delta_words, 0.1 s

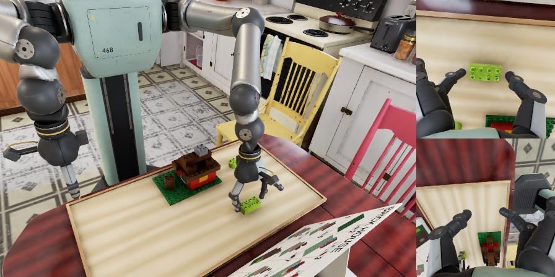R -293 483 445, 0 100 0, -55 0 83, 52, tips 0 -36 144, 23 102 129, 0 34 146, -23 102 129. L 166 611 525, 14 97 -18, -84 2 -54, 74, tips 0 47 145, 23 -102 129, 0 -45 146, -23 -101 131. Base. Camera 1411, 4 60 80, 100 -7 0

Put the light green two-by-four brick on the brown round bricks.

R right 0 open 1t500499500i500500500m500500500r500500500 L down 9 tipaway 0 open 1t500500500i500500500m500500500r500497497 B500500500
